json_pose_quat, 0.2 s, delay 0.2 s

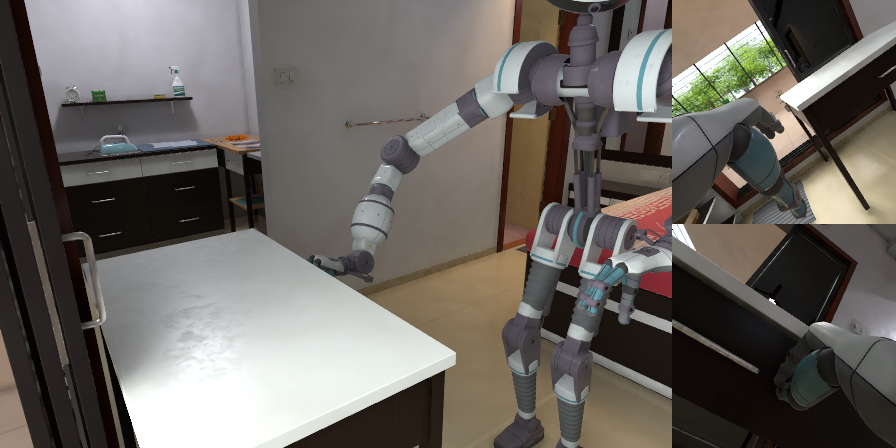R 752 -432 749, 86 1 -52, 52 0 86, 0, tips 20 46 152, 30 60 153, 6 58 152. L 427 344 899, 42 -8 -90, -89 16 -43, 115, tips 21 10 153, 30 -126 155, 6 -126 155. Base. Camera 1387 784 1394, -51 -80 -30, -84 55 -3
{"right": {"position": [0.752, -0.432, 0.749], "rotation": [0.344, 0.613, 0.619, 0.350], "gripper": 0.000, "thumb": [0.020, 0.046, 0.152], "index": [0.030, 0.060, 0.153], "middle": [0.006, 0.058, 0.152]}, "left": {"position": [0.427, 0.344, 0.899], "rotation": [0.137, -0.625, 0.749, -0.170], "gripper": 0.115, "thumb": [0.021, 0.010, 0.153], "index": [0.030, -0.126, 0.155], "middle": [0.006, -0.126, 0.155]}, "base": [0.000, 0.000, 0.000]}

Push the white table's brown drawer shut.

{"right": {"position": [0.755, -0.432, 0.748], "rotation": [0.345, 0.613, 0.618, 0.350], "thumb": [0.020, 0.049, 0.151], "index": [0.031, 0.065, 0.155], "middle": [0.006, 0.063, 0.154]}, "left": {"position": [0.429, 0.344, 0.898], "rotation": [0.136, -0.626, 0.749, -0.169]}}
